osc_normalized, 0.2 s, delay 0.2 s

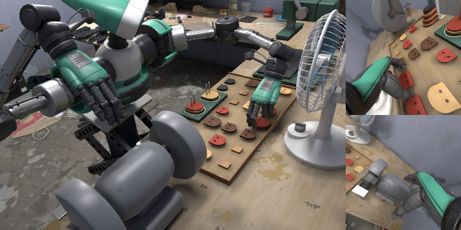R 420 -347 290, -1 0 -100, 100 0 -1, 96, tips 15 -12 123, 21 106 124, 4 106 125, -13 107 122, -28 104 102. L 594 108 40, -1 -2 -100, 0 100 -2, 69, tips 15 -5 124, 24 -88 125, 6 -89 125, -10 -40 66, -22 -39 60. Base. Camera 919 -663 637, -56 61 -57, 78 62 -11

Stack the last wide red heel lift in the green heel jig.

[0.000, 0.000, 0.000, 0.000, 0.000, 0.000, -1.00, 0.000, 0.000, 0.000, 0.000, 0.000, 0.000, 0.000, 0.000, 0.000, 0.000, 0.000, 0.000, 0.000, 0.000, 0.000, 0.004, 0.001, -0.010, 0.000, 0.000, 0.000, -0.12, 0.000, -0.020, 0.000, 0.000, 0.018, 0.000, 0.000, 0.017, 0.000, 0.000, 0.000, 0.000, 0.000, 0.000, 0.000, 0.000, 0.000, 0.000]
